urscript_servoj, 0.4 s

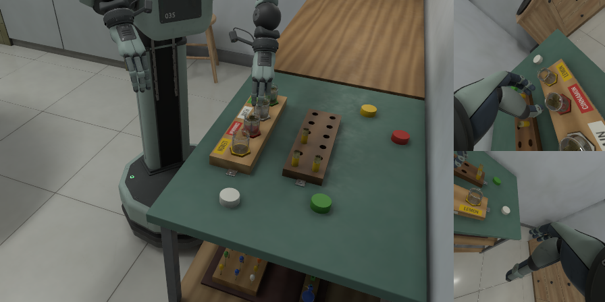R joints 152 51 46 117 62 -4 -29, 492 -265 231, 0 0 -100, 100 0 0, 81, tips 13 -10 103, 18 89 104, 3 90 105, -11 90 102. L joints 131 10 41 95 24 -7 -31, 565 18 142, -1 0 -100, -85 52 1, 32, tips 12 -17 105, 20 -62 106, 5 -62 106, -9 -34 55. Torso joints 668. Base. Camera 1320 -500 667, -69 39 -61, 48 88 3
servoj([2.6548, 0.8829, 0.8026, 2.0372, 1.0768, -0.0632, -0.5070]) # right
rq_move(0) # right
set_thumb([0.013, -0.010, 0.103]) # right
set_index([0.018, 0.089, 0.104]) # right
set_middle([0.003, 0.090, 0.105]) # right
set_ring([-0.011, 0.090, 0.102]) # right
servoj([2.2880, 0.1730, 0.7145, 1.6536, 0.4116, -0.1212, -0.5412]) # left
rq_move(154) # left
set_thumb([0.012, -0.017, 0.105]) # left
set_index([0.020, -0.062, 0.106]) # left
set_middle([0.005, -0.062, 0.106]) # left
set_ring([-0.009, -0.034, 0.055]) # left
set_torso([0.668])
set_base([0.000, 0.000, 0.0000])

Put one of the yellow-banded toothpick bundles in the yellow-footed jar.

servoj([2.6517, 0.8842, 0.8008, 2.0326, 1.0743, -0.0631, -0.5118]) # right
servoj([2.2849, 0.1685, 0.7145, 1.6466, 0.4117, -0.1241, -0.5425]) # left
rq_move(153) # left
set_base([0.003, -0.003, -0.0001])
